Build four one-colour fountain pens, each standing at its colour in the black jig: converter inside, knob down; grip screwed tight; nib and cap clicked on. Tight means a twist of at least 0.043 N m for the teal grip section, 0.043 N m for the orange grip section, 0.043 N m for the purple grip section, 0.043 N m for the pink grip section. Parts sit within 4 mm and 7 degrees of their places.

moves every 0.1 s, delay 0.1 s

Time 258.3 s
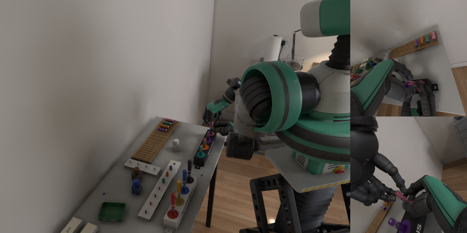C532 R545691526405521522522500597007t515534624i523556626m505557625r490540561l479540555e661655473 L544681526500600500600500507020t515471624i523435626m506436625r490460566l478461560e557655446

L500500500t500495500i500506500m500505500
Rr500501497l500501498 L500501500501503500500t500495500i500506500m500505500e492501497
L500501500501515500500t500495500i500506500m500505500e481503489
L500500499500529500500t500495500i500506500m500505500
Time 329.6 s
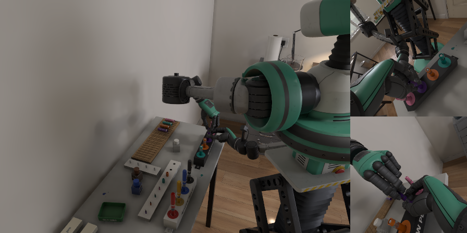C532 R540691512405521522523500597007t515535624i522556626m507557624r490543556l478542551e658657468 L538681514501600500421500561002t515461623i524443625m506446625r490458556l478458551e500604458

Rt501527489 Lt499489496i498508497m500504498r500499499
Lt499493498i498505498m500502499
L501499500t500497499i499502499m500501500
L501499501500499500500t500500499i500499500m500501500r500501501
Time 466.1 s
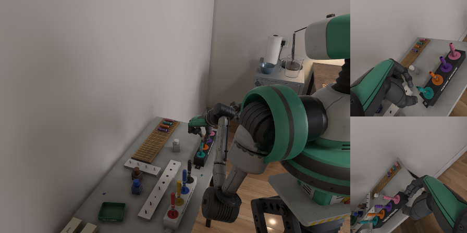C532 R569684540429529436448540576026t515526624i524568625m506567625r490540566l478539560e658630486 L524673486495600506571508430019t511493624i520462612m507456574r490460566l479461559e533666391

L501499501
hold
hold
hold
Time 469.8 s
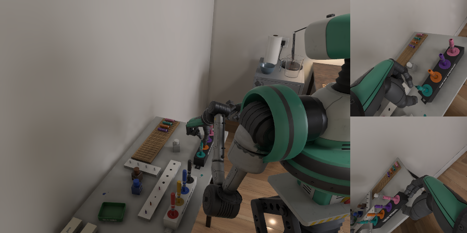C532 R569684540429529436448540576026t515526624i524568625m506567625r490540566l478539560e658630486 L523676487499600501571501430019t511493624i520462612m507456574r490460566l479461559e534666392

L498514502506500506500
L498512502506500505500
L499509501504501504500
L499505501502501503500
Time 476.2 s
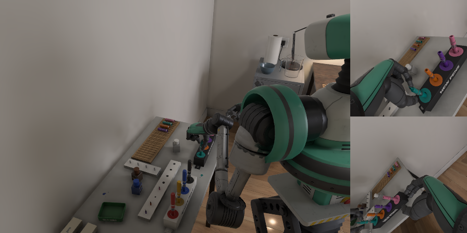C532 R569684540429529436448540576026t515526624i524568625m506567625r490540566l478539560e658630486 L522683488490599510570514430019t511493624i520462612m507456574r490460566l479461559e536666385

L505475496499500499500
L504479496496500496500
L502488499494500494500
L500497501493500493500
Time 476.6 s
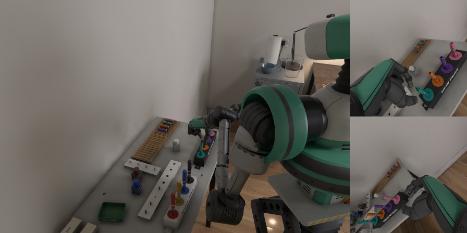C532 R569684540429529436448540576026t515526624i524568625m506567625r490540566l478539560e658630486 L524674487492599508570512430019t511493624i520462612m507456574r490460566l479461559e536667389

L499502502494500494500
L499503501496500496500
hold
hold
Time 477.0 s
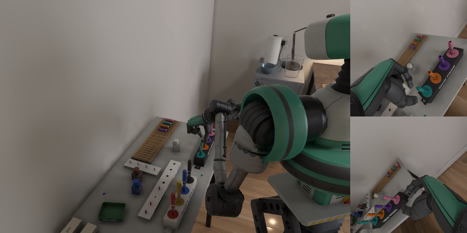C532 R569684540429529436448540576026t515526624i524568625m506567625r490540566l478539560e658630486 L524674487500600500571500429019t511493624i520462612m507456574r490460566l479461559e536667394

hold
L501501499505500505500
L503502498509500509500
L504504497509500510500e498497475
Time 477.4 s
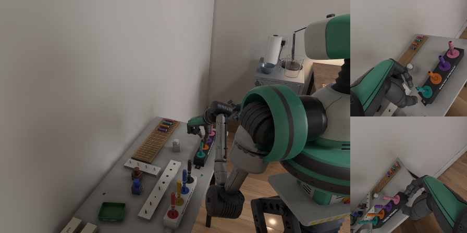C532 R569684540429529436448540576026t515526624i524568625m506567625r490540566l478539560e658630486 L524675487496600504571505429019t511493624i520462612m507456574r490460566l479461559e536667393

L503505498507500508500
L501507500506500506500
L499508501505500504500
L499507501503500503500
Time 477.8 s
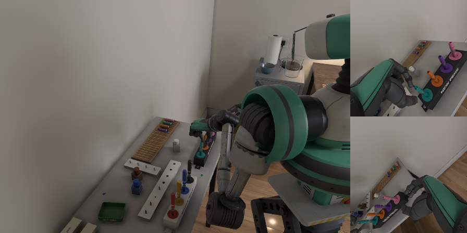C532 R569684540429529436448540576026t515526624i524568625m506567625r490540566l478539560e658630486 L525677487486598514569520431019t511493624i520462612m507456574r490460566l479461559e536666384

L500505500502500502500
L500503500501500502500i501498500
Li501497501
Li500495502
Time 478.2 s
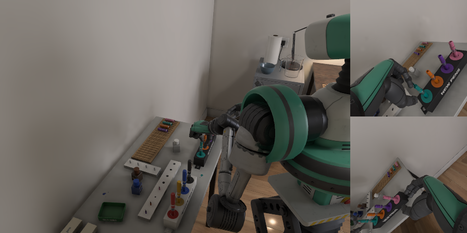C532 R569684540429529436448540576026t515526624i524568625m506567625r490540566l478539560e658630486 L524679487483597517569524431018t511493624i520463610m507456574r490460566l479461559e536665382

Li500494504
Li500494505
Li500493506
Li501494506
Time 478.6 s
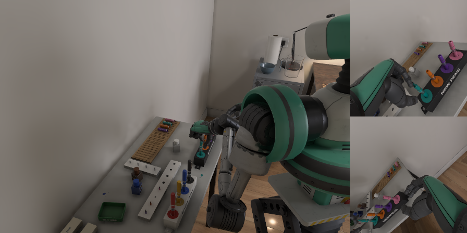C532 R569683540429529436448540576026t515526624i524568625m506567625r490540566l478539560e658630486 L524679487483597517569524431019t512493624i520462611m507456574r490460566l479461559e536665381

hold
Li501496504
Li501497503
Li501497502
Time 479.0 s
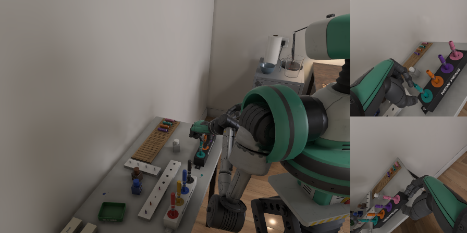C532 R569683540429529436448540576026t515526624i524568625m506567625r490540566l478539560e658630486 L524678487483597517569524431019t512493624i520462613m507456574r490460566l479461559e536665381

Li500497501
Li500497500
L499500501i500496499
L499497501500500499500
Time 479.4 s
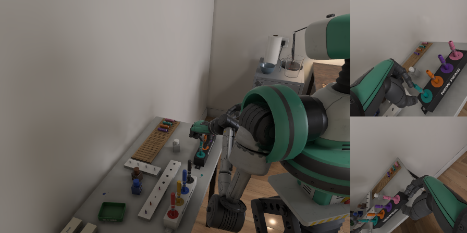C532 R569684540429529436448540576026t515526624i524568625m506567625r490540566l478539560e658630486 L524679487483597517568524431018t511493624i520463611m507456574r490460566l479461559e536665381

L499494500499500498500i500495502
L500491500498500497500i500499503
L501490500496500496500i500502501
L501492500494500494500i500504499
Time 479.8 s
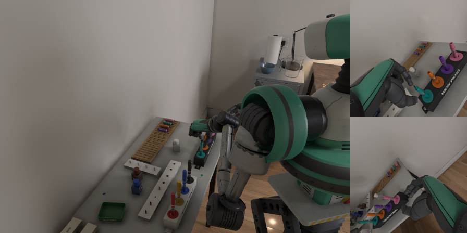C532 R569684540429529436448540576026t515526624i524568625m506567625r490540566l478539560e658630486 L524676487486598515569521431021t511493624i520458613m507456575r490460566l479461559e536666383

L500495499493500493500
L500497499
hold
hold
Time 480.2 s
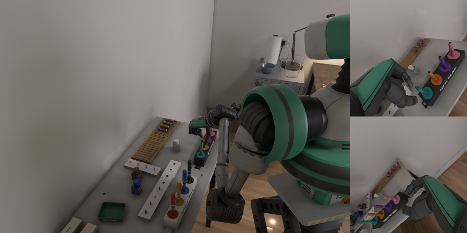C532 R569684540429529436448540576026t515526624i524568625m506567625r490540566l478539560e658630486 L525675487493599507570510430019t511493624i520462612m507456575r490460566l479461559e536667389

L500500500
L500500501499500499500
L500502502496500495500
L500503502494500494500
L500504502495500495500
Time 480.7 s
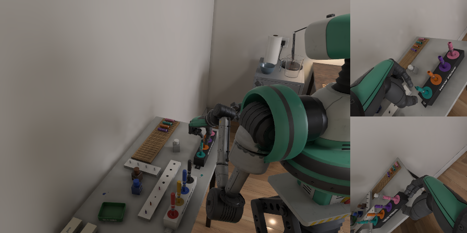C532 R569684540429529436448540576026t515526624i524568625m506567625r490540566l478539560e658630486 L525675487495600505571507429019t511493624i520462612m507456575r490460566l479461559e536667391

L499505501
L499506500500500500500
L499506500502500502500
L499505500502500502500
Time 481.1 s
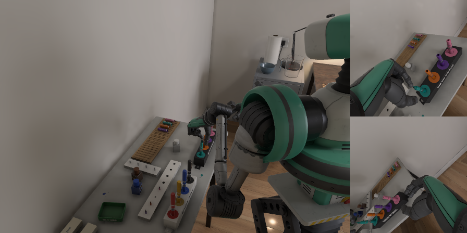C532 R569684540429529436448540576026t515526624i524568625m506567625r490540566l478539560e658630486 L525677487499600501571501429019t511493624i520462611m507456575r490460566l479461559e537667393

L499505500501500502500i500498503
Li500494506
Li499491508
L500503500500500500500i500488509
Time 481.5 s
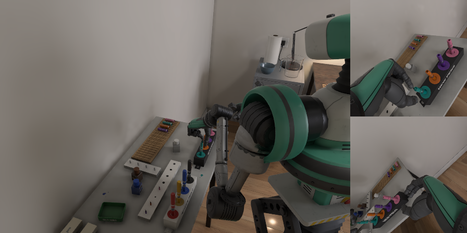C532 R569684540429529436448540576026t515526624i524568625m506567625r490540566l478539560e658630486 L524678488497600503571504429017t512493624i521465609m507456575r490460566l479461559e537667391

Li503486510
Li504484510
hold
Li503488507
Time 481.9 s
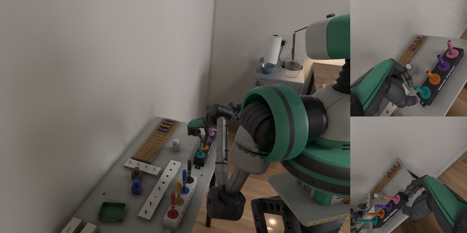C532 R569683540429529436448540576026t515526624i524568625m506567625r490540566l478539560e658630486 L524677488497600504571505429020t511493624i520460613m507456575r490460566l479461559e537667391

Li500492506
Li499496504
Li499499502
L500507499i500501501
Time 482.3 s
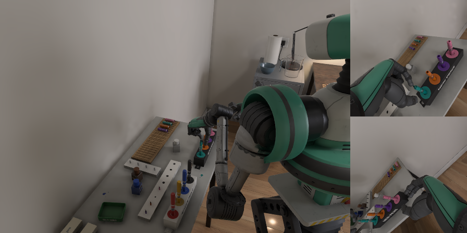C532 R569683540429529436448540576026t515526624i524568625m506567625r490540566l478539560e658630486 L525677488497600504571505429020t511493624i520459614m507456575r490460566l479461559e537667391

L501508498500500501500i500501500
L501508498501500502500
L501509498501500502500i500494504
L501509498501500502500i500489508
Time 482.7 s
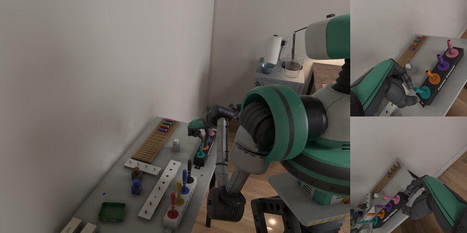C532 R569684540429529436448540576026t515526624i524568625m506567625r490540566l478539560e658630486 L525678488496600505571506429016t511493624i520467608m507456575r490460566l479461559e537667390

L501509499501500502500i501483511
Li501481513
Li503481512
Li505481512
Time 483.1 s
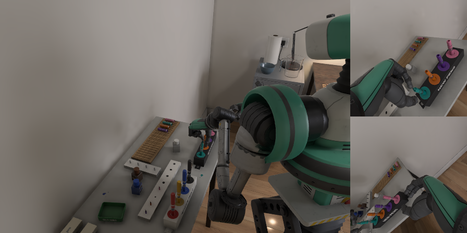C532 R569683540429529436448540576026t515526624i524568625m506567625r490540566l478539560e658630486 L525678487494600507570509430018t511493624i520465608m507456575r490460566l479461559e537667389

hold
Li503487510
Li500492507
Li500497505
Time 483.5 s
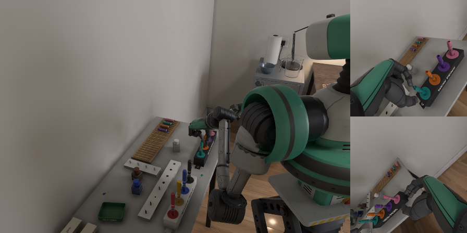C532 R569683540429529436448540576026t515526624i524568625m506567625r490540566l478539560e658630486 L525677488494600507570509430020t511493624i520460611m507456575r490460566l479461559e537667389

L499512499i500500504
L499512499499500501500i500501503
L499511499500500501500
L500511499500500501500i500492509
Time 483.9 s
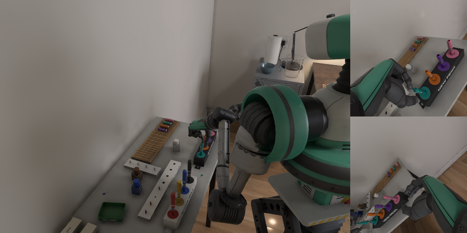C532 R569684540429529436448540576026t515526624i524568625m506567625r490540566l478539560e658630486 L525678488494600507571509430016t511493624i519468606m507456575r490460566l479461559e537667388

Li499486512
Li499482514
L501511498499500501500i499482513
Li500481513
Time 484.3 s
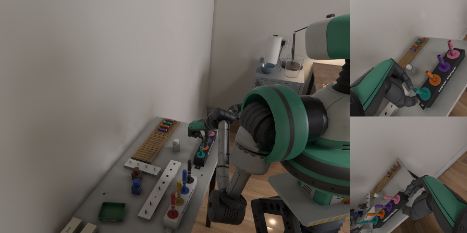C532 R569683540429529436448540576026t515526624i524568625m506567625r490540566l478539560e658630486 L524678488494599508571510430016t511493624i521468606m507456575r490460566l479461559e537667388

Li502481513
L499509499498500500500i504482513
L499505499496500498500i505482512
L499499499494500496500i504485511
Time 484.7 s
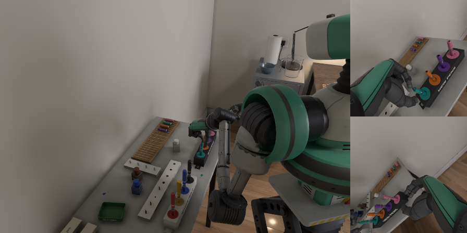C532 R569683540429529436448540576026t515526624i524568625m506567625r490540566l478539560e658630486 L525678488494599508571510430018t511493624i520463608m507456575r490460566l479461559e537667388

L500493499494500495500i501491508
L500489500495500496500i499500504
L500488500i498508499
L500491500i499511496
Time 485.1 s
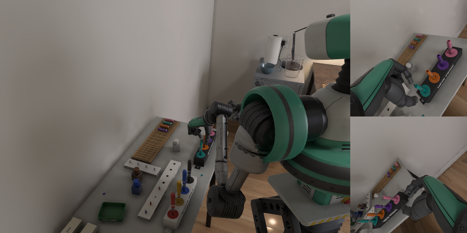C532 R569684540429529436448540576026t515526624i524568625m506567625r490540566l478539560e658630486 L525675487500600500571500430023t511493624i521453617m507456575r490460566l479461559e537667394

Li499507496
Li500502497
hold
Lt502496500i500497501
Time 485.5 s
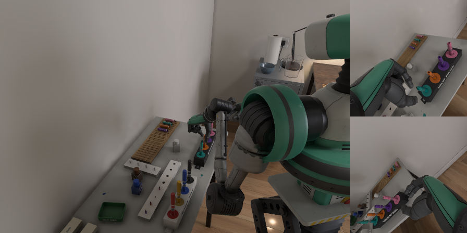C532 R569683540429529436448540576026t515526624i524568625m506567625r490540566l478539560e658630486 L525673487500600500571500430018t511493624i520463612m507456575r490460566l479461559e537667396

L495500498t504487500i496476514
L487500494t503482500
L476503485500498500500t502481500e491497483
L464507475500496500500t501489499i500501500m500500499
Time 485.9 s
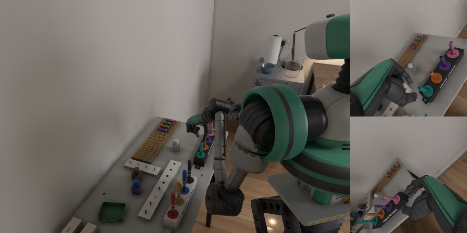C532 R569684540429529436448540576026t515526624i524568625m506567625r490540566l478539560e658630486 L523673486500600500571500430017t514482624i517444624m507456575r490460566l479461559e536667395

L458512465500494500500t502476493i503521491m500500497r500500497l500500498
L459517458500492500500t500496500i499498500m499500500r499500500l500501500
L464520453500491501500t500493499i500503499m499500500r500500499l500500499
L467520450500491501500t500495499i500502499m500500497r500500497l500500497
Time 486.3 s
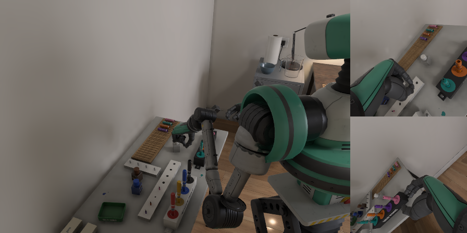C532 R569684540429529436448540576026t515526624i524568625m506567625r490540566l478539560e658630486 L506678474501600500576499435000t516463622i517450622m506456573r490460565l479461558e534665380

L469520447500491501500t500502501i500496501m500500501r500500501l500500501
L471519445500490500500t499506502i498490503
L473519443500490500500m500500502r500500502l500500502e523482459
L475517441500490501500r500500501l500500501e514473455
